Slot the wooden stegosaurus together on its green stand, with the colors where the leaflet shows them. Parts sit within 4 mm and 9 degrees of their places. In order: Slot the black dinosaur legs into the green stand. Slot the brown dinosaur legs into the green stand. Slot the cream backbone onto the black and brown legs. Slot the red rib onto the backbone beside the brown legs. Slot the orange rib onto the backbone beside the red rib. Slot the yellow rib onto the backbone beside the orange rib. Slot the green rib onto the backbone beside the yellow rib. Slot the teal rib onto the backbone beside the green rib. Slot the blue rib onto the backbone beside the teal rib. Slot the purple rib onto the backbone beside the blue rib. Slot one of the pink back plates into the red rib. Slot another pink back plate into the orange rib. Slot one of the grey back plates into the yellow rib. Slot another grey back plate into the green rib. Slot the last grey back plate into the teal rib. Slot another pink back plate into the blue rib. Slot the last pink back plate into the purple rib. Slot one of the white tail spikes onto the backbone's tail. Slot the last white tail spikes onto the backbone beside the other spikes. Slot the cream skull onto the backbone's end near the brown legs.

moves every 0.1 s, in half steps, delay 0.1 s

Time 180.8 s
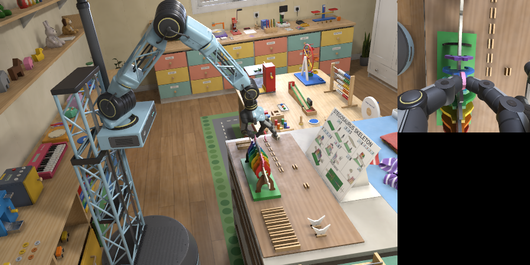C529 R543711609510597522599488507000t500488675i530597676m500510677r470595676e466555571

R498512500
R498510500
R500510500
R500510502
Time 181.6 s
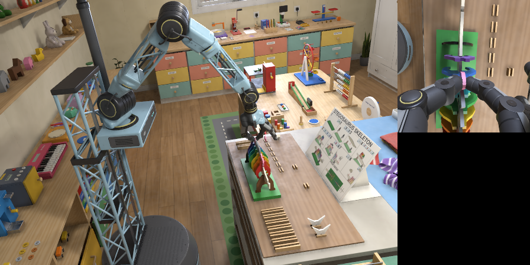C529 R543716609510597521599488507000t500488675i530597676m500510677r470595676e468557571

R500510500
R500510498
R500508500
hold
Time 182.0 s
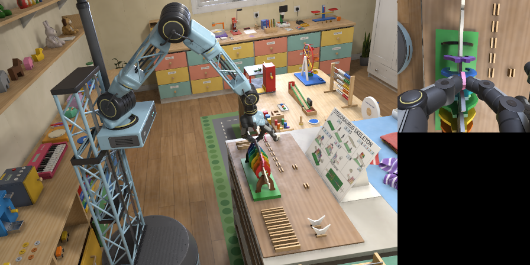C529 R543717609510597521599488507000t500488675i530597676m500510677r470595676e469558571

hold
hold
Rt500518491i500499500m500471484
Rt500504498i500499500m500492497
Rt500499500i500501500m500500501
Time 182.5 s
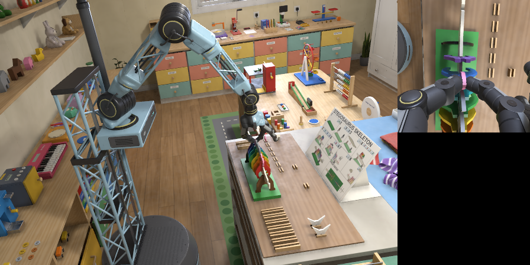C529 R543717609510597521599488507000t500487675i530596676m500510677r470595676e469558572

Ri500501500m500501500
Rt500499500
Rm500500499
Rt500497500m500501499
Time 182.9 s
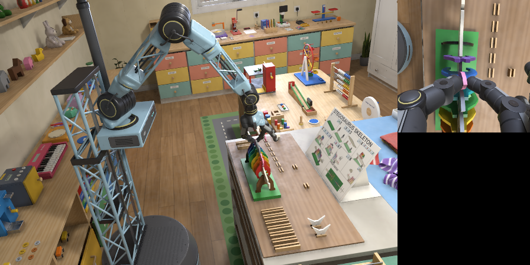C529 R543717609510597521599488507004t500486675i530597676m500513678r470595676e469558572

Rt500496500m500501499
hold
Rt500496501
R500494498t500495501i500503498m500503500r500504498
